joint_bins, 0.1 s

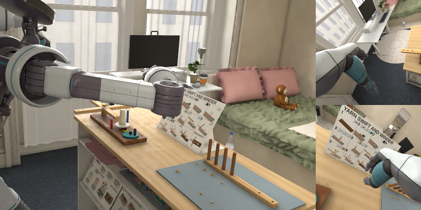R joints 106 58 -88 115 50 -79 78, 727 -258 186, 0 0 -100, 96 -28 0, 24, tips 21 36 153, 34 80 155, 9 81 154. L joints 71 119 -40 130 80 -67 61, 453 576 381, 0 0 -100, -82 -57 0, 119, tips 21 14 152, 30 -130 154, 6 -130 154. Torso joints 486. Base. Camera -526 -1398 755, 68 67 -29, 71 -70 7

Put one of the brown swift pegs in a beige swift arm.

128 135 128 125 130 134 121 51 128 128 128 128 128 128 128 128 128 128 128 128 128 128 128 128 255 128 128 128 128 128 128 128 128 128 128 128 128 128
